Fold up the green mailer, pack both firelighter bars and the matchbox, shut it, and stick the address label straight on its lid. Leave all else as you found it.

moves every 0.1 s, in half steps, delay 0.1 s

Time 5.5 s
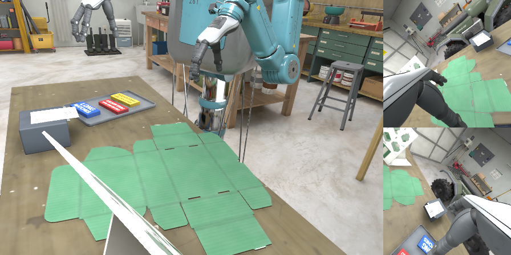C527 R435535456500600500439500421096t515488623i521606624m504606625e408506534 L513549425500600500561500579096t515512623i521394624m504394625e573554461

hold
B499503499
B498509495
B496518490
B494527485
B492536480
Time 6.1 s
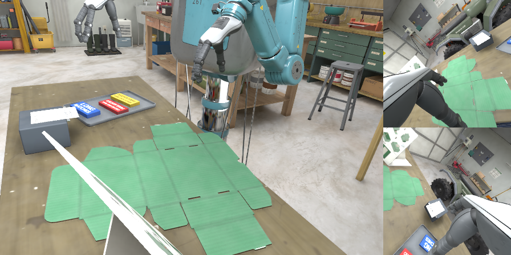C527 R438536456500600500437500422096t515488623i521606624m504606625e412506534 L515549423500600500563500578096t515512623i521394624m504394625e576554459

B491544475
B489550472
B488556469
B487560467
B487563465
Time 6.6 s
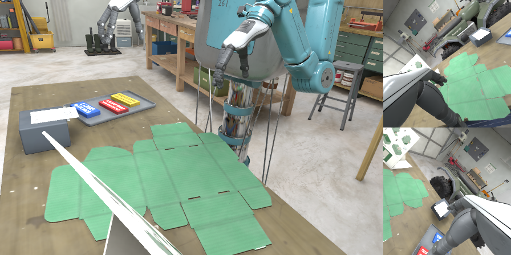C527 R456535453500600500429500429096t515488623i521606624m504606625e436506534 L529549413500600500571500571096t515512623i521394624m504394625e592554443

B487565464
B487566463
B487566463
B487564465
B487561467
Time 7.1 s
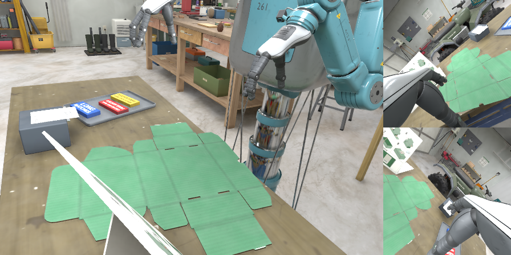C527 R479535446500600500420500440096t515488623i521606624m504606625e471506529 L546549396500600500580500560096t515512623i521394624m504394625e612554417

B488556469
B490551471
B491545475
B492537479
B493529484
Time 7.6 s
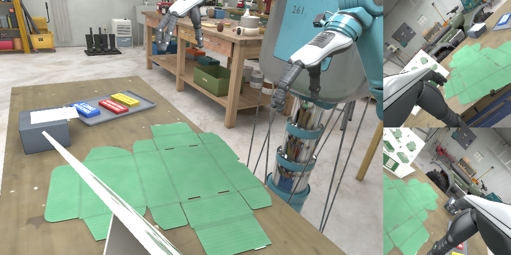C527 R497535438500600500414500449096t515488623i521606624m504606625e499506521 L558549381500600500586500551096t515512623i521394624m504394625e626554394

B495520488
B497511493
hold
hold
hold
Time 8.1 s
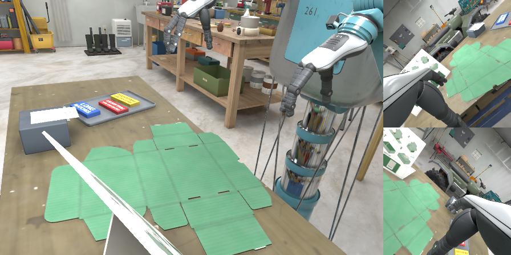C527 R501535437500600500412500452096t515488623i521606624m504606625e508506518 L560549377500600500588500548096t515512623i521394624m504394625e630554386

hold
hold
R500504500e502510499 L500504500
R500514500e507538494 L498514501e497516505
R500532500e511568489 L498532499e492534510
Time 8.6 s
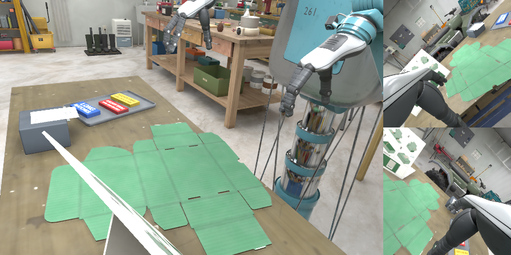C527 R501536437500600500412500452096t515488623i521606624m504606625e508507518 L560549378500600500588500548096t515512623i521394624m504394625e630554387

R499546498e513586486 L497550497501500498500e494546510
R500554500e515590488 L497560497e504548505
R500554500e513584488 L498562499501500498500e507546504
R500546500e511576487 L498556501501500498500e502544501
R500540500e510572485 L498548501501500498500e496542499
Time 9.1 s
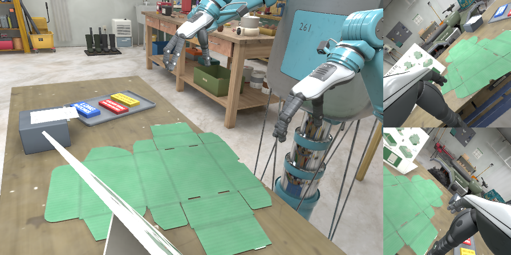C527 R501549437500600500412500452096t515488623i521606624m504606625e511528515 L560564377502600501588498548096t515512623i521394624m504394625e630565389

R500530500e509568481 L498536499e488542495
R500514500e509554479 L498520501e486530494
Re506526486 L500506500e491512496
Le498500501
hold
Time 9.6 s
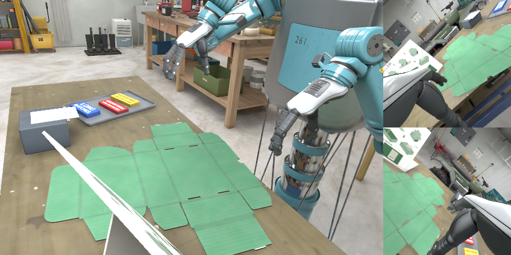C527 R501554437500600500412500452096t515488623i521606624m504606625e513543511 L559570377503600501588497548096t515512623i521394624m504394625e628574388

hold
hold
L500500500t511493502i500495498m500498500
Lt543468499i502485493m500490498
Lt559437483i504470481m500476494
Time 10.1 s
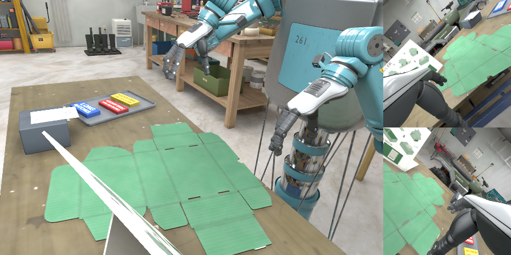C527 R501554437500600500412500452096t515488623i521606624m504606625e514543511 L559570377503600502588497548096t521509624i521392623m504393625e628574388

Lt546414463i505471479m500462483
Lt503412452i504476478m500465480
Lt484442466i502486485m500482488
Lt479472484i501494492m500491491
Lt488492497m500496495
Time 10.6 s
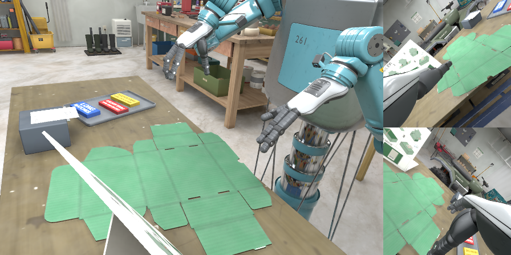C527 R501554437500600500412500452096t515488623i521606624m504606625e514543511 L559570377503600502588497548033t565402577i526359600m504351606e628574388

Lt493496499i500500499
Rt511507502i500505498m500502500 Li500500499
Rt543533499i502515493m500510498 Li500500499
Rt559563483i504530481m500524494 Lt499499499i501496495
Rt546586463i505529479m500538483
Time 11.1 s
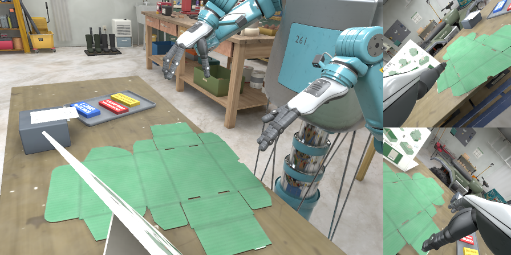C527 R501554437500600500412500452095t542504625i522615620m504612625e514543511 L559570377503600502588497548028t556397575i526362603m504347602e628574388

Rt503588452i504525478m500535480 Lt501500499
Rt484558466m500517488 Lt500500499
Ri501506493m500509491 Li500497496
Rt487509497
Rt493504498i500500499
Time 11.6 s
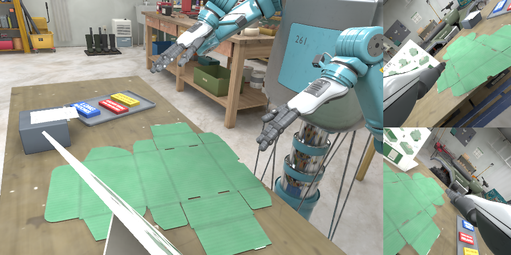C527 R501554437500600500412500452031t561600576i527643598m504650605e514543511 L559570377503600502588497548028t556396574i527360601m504347602e628574388

R501510496501494498500i500500499 L496504501501504498500
R503524487503488495500t500501500i500500499 L491508505503510497500e499494482
R504546476504478491500t498501500 L483514507507520494500e497490468
R507566465505468486500i501504495 L475518509510528491500e487488468
R507576459503462482500 L472522512511532489500
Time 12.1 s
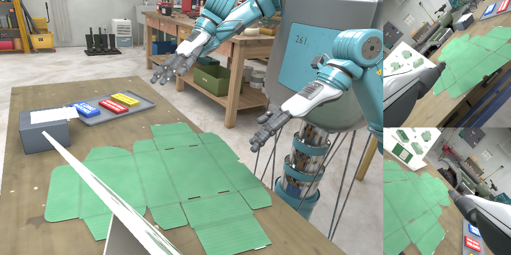C527 R502561433505600503419506441027t556604575i526638603m504653602e514544511 L557572378507600504592492538028t556396574i526360601m504347602e628572384

R507576459503462482500 L472522512511532489500
R505560465505470486500 L478518510508526492500
R504542476502478491500i500503496 L485512506505518496500
R503522487501488496500 L491506505504510499500
R503508497499496498500
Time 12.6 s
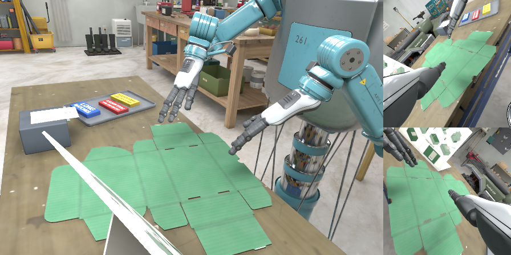C527 R504577425516598510440517422028t555604575i527640601m504653602e517547508 L552577381516598509597482515028t556396574i526360601m504347602e623570380

L500500500
hold
R500502500
R501512498 L501512498
R503528495 L505530496
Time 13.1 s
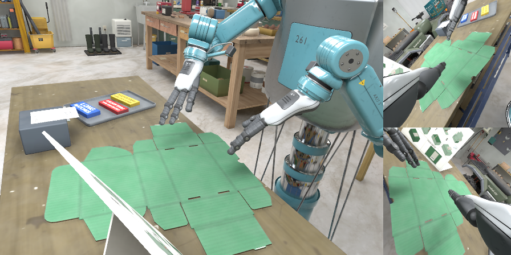C527 R504577424516598509440517422028t555604575i526640601m504653602e517547508 L551577381516598510597482515028t556396574i526360601m504347602e622570380

R506552490 L509552494500498500500
R507570488500498500500 L512570491
R508570490 L510570491500498500500
R506558492 L509558494
R503546495 L505546496
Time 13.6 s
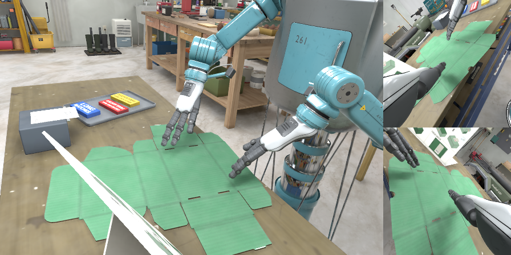C527 R506592422517598510441518421028t555604575i526640601m504653602e521552508 L554592379517598510597482516028t556396574i526359601m504347602e632572383

R501538498 L501538498
R500534500 L500534500
R500530500 L500530500
R501522502 L502520501m500501502
Rm501499502 L500514500m501501502
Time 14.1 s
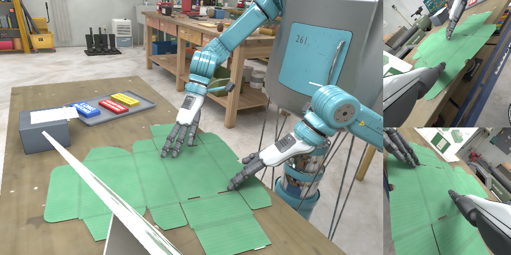C527 R506601421515599508441516421029t555604575i526640601m504656599e524555508 L554601379515598509597484516030t556396574i526359600m504344598e637573385

Ri500503496 Li500497496m501504505
Ri500503496m501497504
Ri500503495m501496505 Li500497495
R501508502i500503495 L502508501i501497495
R508510508i500503495m501495507 L508508508i501497494m500505506
R518512520i500503494m501494508 L517508518i501497494
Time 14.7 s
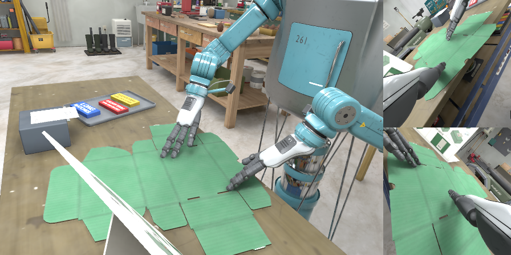C527 R506601421514599507440514421030t555604575i526642599m504657597e525556509 L554601379513599509598485516031t556396574i526358599m504343597e639573385

R530512535i501503494m501493508 L524508533502504493500i501497494m501508510
R542510547i501502495m501492510 L527508545502506493500i500498495m502509512
R548510553m501492510 L501506533502508493500i500498495m503510512
R546512556507502494500i500500499m501491510 L468508511502508491500i500500499m504511513
R542512557i500499501m502491510 L449510489502510491500i500501501m505510511
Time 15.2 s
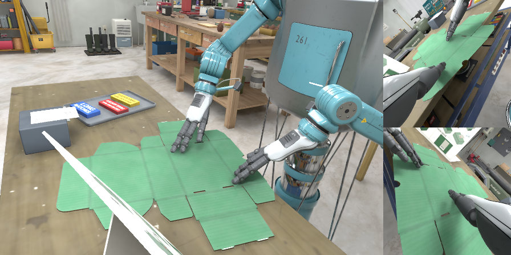C527 R513601430513599507440513421032t555604575i527644595m503657598e528558518 L557601385513599508598486514032t556396574i527356595m501343598e642573388

R542512557509502494500i499498504m502490511 L446512477504510491500i500502504
R548512553509504494500i500499502m503490510e514498542 L447512473503508489500i500501502m504507507
R554514547508504492500m503490510 L448514475503506489500m501507507
R560514531508506492500m502491508 L446514475503506489500m499507507
R566514515508506492500m501490508 L445512474
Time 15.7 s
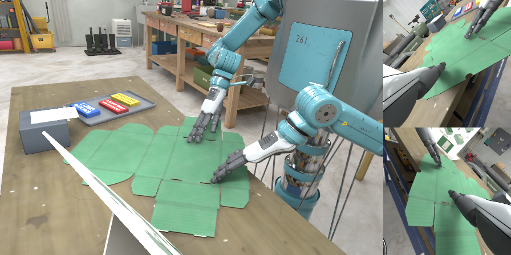C527 R524601442513599505437512423030t555604575i527643597m505655601e533558531 L544601380512599507599487508029t556396574i527357597m511347602e629572384

R562514493508506492500m500492506 L445512472501502487500m495506507
R553510473508506492500m500491508 L447514473501504487500m493505506e438476469
R542510455509506494500m500490510 L444514478m492505506e438474469
R530510444507506494500m501489512 L444514484501502489500m490505506e437474482
R521510447507504494500m502489512 L450514491m490505506e442474485
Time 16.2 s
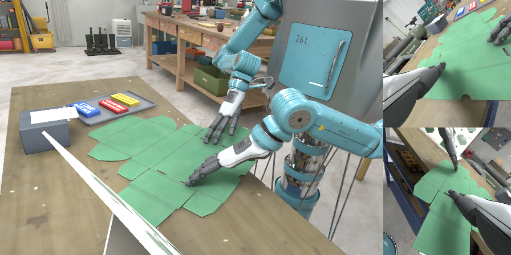C527 R538602438514599505432513428031t555604575i527643597m503656597e539564525 L529601374513599507599487503029t556396574i527357597m513348603e615568377

R515510456506502492500m503489512 L459514495m491505506e451472480
R512510474m504489513 L476514496501500489500m490506506e465478485
R506510490m505489513 L491514496
Lm492506505
Rm505488513 L501514498
